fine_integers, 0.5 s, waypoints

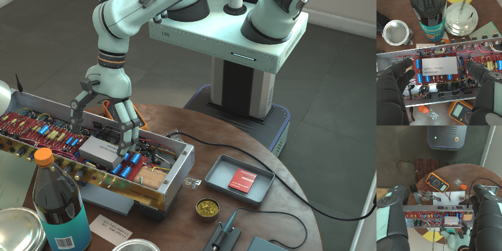R 528 -66 358, 0 0 -100, 0 100 0, 152, tips 0 -92 177, 15 90 178, -15 90 178. L 846 43 196, 42 0 -91, -1 -100 0, 123, tips 0 74 177, 15 -72 178, -15 -72 178. Camera 1426 608 949, -64 -36 -68, -48 88 -1
52788,-6591,35825,-4,-31415,-4,15230,0,-9175,17672,1517,9013,17823,-1517,9013,17823,84632,4323,19590,30653,-102,6744,12338,0,7358,17652,1517,-7218,17807,-1517,-7243,17822

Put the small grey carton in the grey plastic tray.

52780,-6590,35834,-6,-31415,-3,15230,0,-9175,17672,1517,9012,17824,-1517,9012,17824,84832,4454,16497,30705,7,6916,9809,0,6033,17651,1517,-5844,17801,-1517,-5903,17817
